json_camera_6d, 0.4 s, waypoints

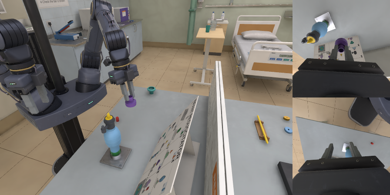R -356 23 549, 3 85 53, 4 -53 85, 53. L -69 -5 683, 19 90 40, 69 -41 59, 21. Base. Camera 625, -3 -85 -53
{"right": {"position": [-0.356, 0.023, 0.549], "rotation": [-0.999, 0.004, 0.047, 0.038, -0.533, 0.845], "gripper": 0.053}, "left": {"position": [-0.069, -0.005, 0.683], "rotation": [-0.697, -0.165, 0.698, 0.692, -0.410, 0.594], "gripper": 0.021}, "base": [0.000, 0.000, 0.000]}

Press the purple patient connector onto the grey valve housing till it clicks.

{"right": {"position": [-0.356, 0.023, 0.549], "rotation": [-0.999, 0.005, 0.047, 0.038, -0.534, 0.845], "gripper": 0.053}, "left": {"position": [-0.141, 0.005, 0.605], "rotation": [-0.644, -0.198, 0.739, 0.745, -0.381, 0.548], "gripper": 0.000}, "base": [0.000, 0.000, 0.000]}
